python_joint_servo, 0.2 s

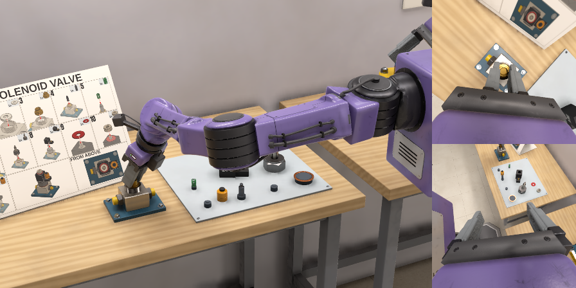R joints 133 51 77 144 97 42 -1, 304 28 1173, 19 72 -67, 98 -13 14, 94. L joints 98 100 67 95 51 61 26, 447 650 923, 38 29 -88, 61 -79 0, 21. Torso joints 792. Base. Camera -1035 912 1782, 85 -27 -46, -31 -95 -2
right.servo_j([2.316, 0.890, 1.351, 2.506, 1.690, 0.732, -0.015])
right.gripper.move(0.094)
left.servo_j([1.710, 1.749, 1.171, 1.666, 0.890, 1.064, 0.451])
left.gripper.move(0.021)
torso.move(0.792)
base.move(0.000, 0.000, 0.000)

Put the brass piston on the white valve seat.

left.servo_j([1.710, 1.749, 1.170, 1.665, 0.891, 1.063, 0.451])
left.gripper.move(0.036)
